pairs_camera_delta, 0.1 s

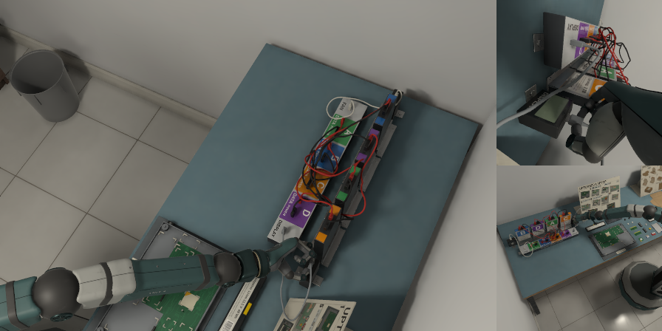R 158 248 1372, 82 52 25, 43 -83 35, 4, tips 18 33 106, 18 59 108, 6 45 63. Base. Camera 1431, -7 -44 -89

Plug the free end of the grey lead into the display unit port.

position x=+0 y=+1 z=+2 rotation rx=-0.1 ry=+0.0 rz=+0.1 grip=-4 thumb thumb_x=+1 thumb_y=+6 thumb_z=-3 index index_x=+1 index_y=-8 index_z=-4 middle middle_x=+0 middle_y=+0 middle_z=+0 | base forward=+0 left=+0 turn_left=+0.0
